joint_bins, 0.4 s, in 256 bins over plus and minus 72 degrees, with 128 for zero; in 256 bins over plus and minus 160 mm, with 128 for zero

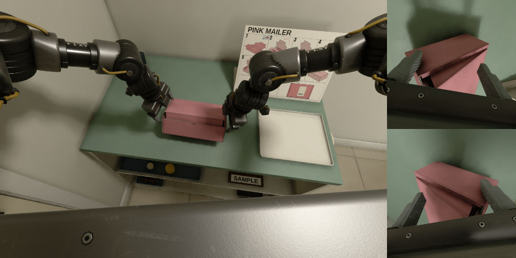R joints 85 28 -114 110 -54 -27 74, 504 -161 122, 27 13 -95, -96 -1 -27, 96. L joints 87 16 -117 90 -48 -10 44, 562 81 122, 19 -21 -96, 85 -45 26, 97. Torso joints 832. Base. Camera 117 -5 730, 49 -3 -87, -6 -100 0

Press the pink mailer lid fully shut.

130 128 131 114 126 156 121 222 130 119 129 107 117 155 124 223 129 128 128 128
